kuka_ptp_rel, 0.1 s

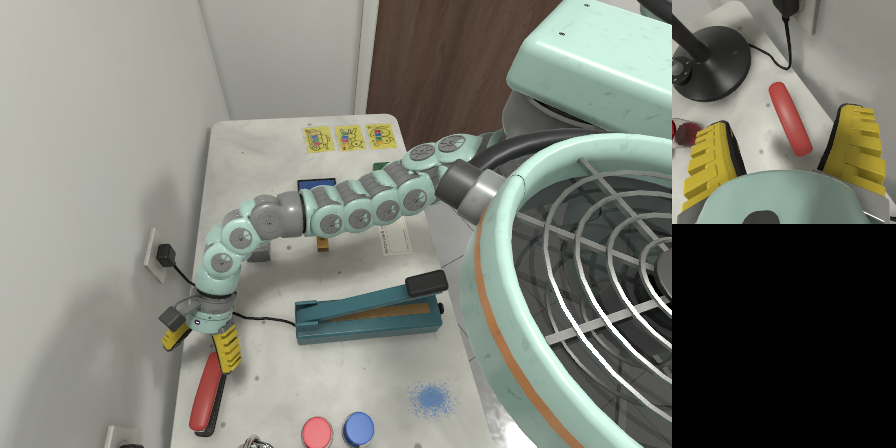R joints -9 20 -25 7 17 -24 119, 501 476 162, -23 67 -71, 94 33 0, 77. Torso joints 587. Camera 241 464 797, 33 -45 -83, -78 -63 3

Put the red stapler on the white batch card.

PTP_REL {A1 0.14, A2 0.07, A3 -0.13, A4 0.07, A5 -0.05, A6 -0.13, A7 0.31}
GRIP(75.9)
SET_torso({t1 -10.3})
